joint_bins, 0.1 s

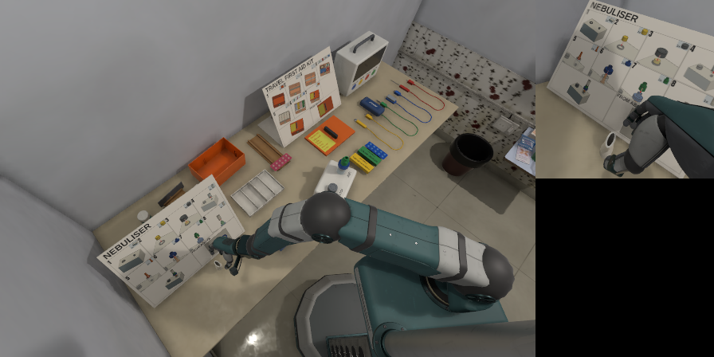R joints -70 70 92 -24 34, 239 594 868, -26 27 -93, 72 69 0, 39, tips 15 9 124, 15 84 125, 6 44 74. Torso joints 818. Base. Camera -32 446 1904, 50 -4 -87, -8 -100 1

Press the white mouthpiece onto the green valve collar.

127 133 123 128 128 84 128 128 128 128 128 128 128 128 128 128 128 128 128
